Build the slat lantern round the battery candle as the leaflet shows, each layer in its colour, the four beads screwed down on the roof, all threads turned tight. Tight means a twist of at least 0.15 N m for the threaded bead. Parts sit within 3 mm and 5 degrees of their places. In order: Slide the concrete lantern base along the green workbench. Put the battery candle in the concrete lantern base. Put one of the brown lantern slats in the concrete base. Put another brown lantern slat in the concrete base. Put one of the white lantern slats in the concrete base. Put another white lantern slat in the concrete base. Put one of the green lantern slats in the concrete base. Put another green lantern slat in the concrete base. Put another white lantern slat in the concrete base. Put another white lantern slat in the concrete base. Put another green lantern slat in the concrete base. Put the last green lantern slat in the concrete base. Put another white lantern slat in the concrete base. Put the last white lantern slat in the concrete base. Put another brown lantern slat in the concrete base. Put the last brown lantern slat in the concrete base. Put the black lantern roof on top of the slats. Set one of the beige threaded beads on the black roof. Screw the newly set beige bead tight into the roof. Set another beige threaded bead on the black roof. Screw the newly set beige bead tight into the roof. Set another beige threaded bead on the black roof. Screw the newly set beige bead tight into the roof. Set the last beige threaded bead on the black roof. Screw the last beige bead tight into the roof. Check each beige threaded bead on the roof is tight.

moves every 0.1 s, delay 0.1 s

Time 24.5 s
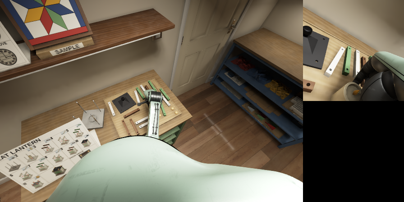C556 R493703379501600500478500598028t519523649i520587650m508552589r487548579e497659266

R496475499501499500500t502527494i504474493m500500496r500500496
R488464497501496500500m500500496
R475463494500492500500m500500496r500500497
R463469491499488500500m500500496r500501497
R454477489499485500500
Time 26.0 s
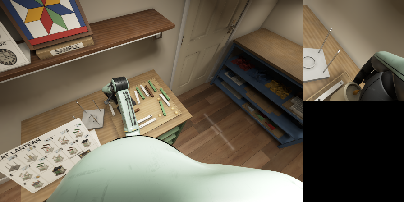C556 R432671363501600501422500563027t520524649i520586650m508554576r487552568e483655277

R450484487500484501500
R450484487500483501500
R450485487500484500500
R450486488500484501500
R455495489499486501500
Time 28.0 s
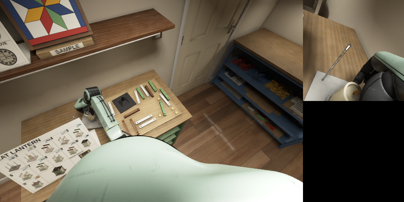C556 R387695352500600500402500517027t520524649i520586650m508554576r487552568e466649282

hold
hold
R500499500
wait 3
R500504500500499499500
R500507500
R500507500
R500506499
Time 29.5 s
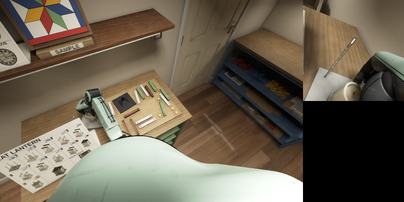C556 R387700352501600500401501517027t520524649i520586650m508554576r487552568e466649282

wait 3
Rt501520496i502481496
Rt501507499i501493499
Rt500499500i501500500
Ri501500500
Rt500499500i500501500
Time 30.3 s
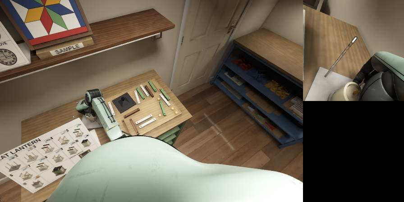C556 R387701352501600500401501517031t520522649i520589650m508554576r487552568e466649282

hold
Rt500497500i500502500
Rt500494500i500507500m500499504r500499503
Rt500493500i500508500m500498508r500499506
R500500500t500496500m500498509r500499506
Rt500499500i499502500m500500507r500499506
Rm500500505r500498505
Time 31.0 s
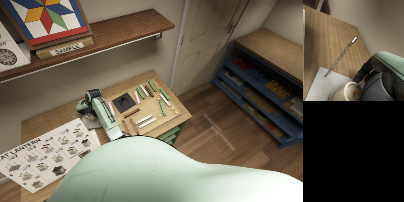C556 R387701352501600500401501517040t519515649i520596650m508552583r487551573e466649282

R500497500m500500504r500498504
R500485500r500499503
R500472500
R500466500
R500469500
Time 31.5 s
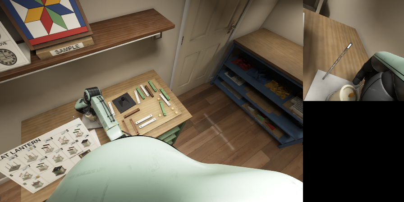C556 R387693352501600501401501517040t520515649i519597650m508552589r487549580e466649282

R500482500
hold
hold
hold
hold
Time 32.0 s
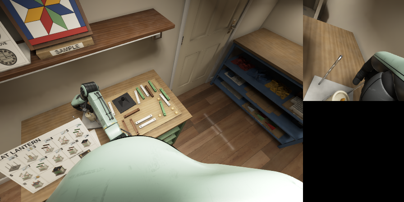C556 R387686352501600500401501517040t520515649i519597650m508552589r487549580e465648283

R500482500t500503500i500496500
R501465500t500507500i500493500
R509461503498502500500t500510500i500490500
R521468505495506501500t500511500i501490500
R535488509491510502500t500510500i501489500
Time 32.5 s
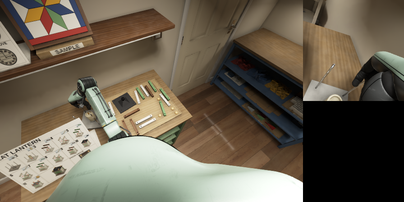C556 R388674352501600499402501518030t520522649i519590650m508552589r487549580e464647286

R545509511489512503500t500509500i501494500
R550519512489513504500t500503500i500495500
R551519512489514504500t500499500i500499500
R550519511489514505500t500505498i501492498m500500499r500500499
R550519511489514505500t500501500i500499500m500501500r500499500
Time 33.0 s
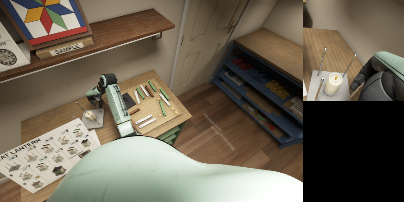C556 R415678358490597480409500542015t519532649i520579650m508552589r487549580e480651284

R550519511490514505500t500503500i500498500r500499500
R550519511491514506500t501507499i501493499m500500498r500500498
R550519511491514507500t500500501i500501500m500500501r500501500
R550520511491513507500t499498501
R550520510492513507500
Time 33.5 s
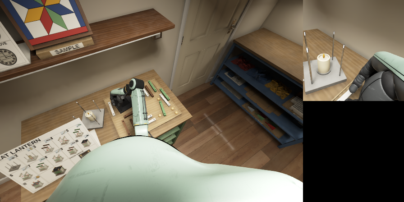C556 R442688363470590467424499565008t520536649i521575649m508553589r487549579e493654282

R550519510492514508500
R550520510493514508500
R547521509493513507500
R534525506495509505500
R519527504498505503500
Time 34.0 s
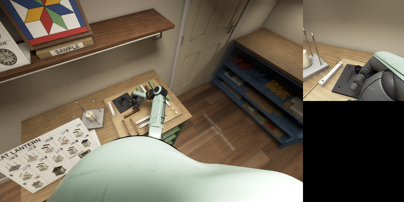C556 R468699369448578465443500582012t519535649i521578650m508553590r487549580e503654282

R507518502
R501506500500501499500
hold
hold
R499509500
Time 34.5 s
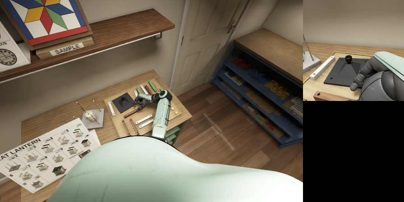C556 R471705369446577465446500584012t519535649i521578650m508553590r487549580e504653282

R499519500
R499521500
R499519500
R500511500
R500503500
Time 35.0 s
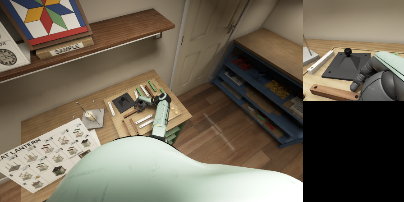C556 R470715369446576465446500584012t519535649i521578650m508553590r487549580e504652284

hold
hold
R500500500t500506499i500498500
Rt500507499i500496500
Rt500506500
Rt500504500i500496500
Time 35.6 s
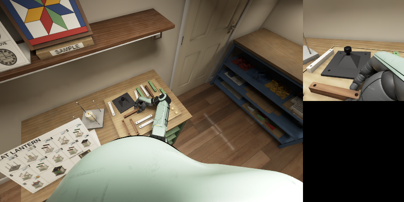C556 R471715369446577465446500584005t519540648i521575650m508553590r487549580e504652284

Rt500501499i500497499m500500499
Rt501507497i501491497m500500497r500500498
Rt502514495i503486495m500499496r500500496
Rt502516495i502486495m500500496
R498491500i502487496m500500496r500500497
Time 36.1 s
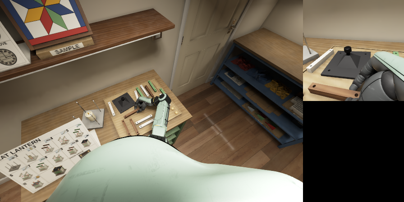C556 R471715369446577465446500584003t519541648i521573649m508553587r487549577e504652284

R496475500m500500496r500500497
R487466498500501500500m500500496r500500497
R475465496500503500500t502514496m500500496r500500497
R463470496500505500500m500500496r500501497
R455477495499506501500
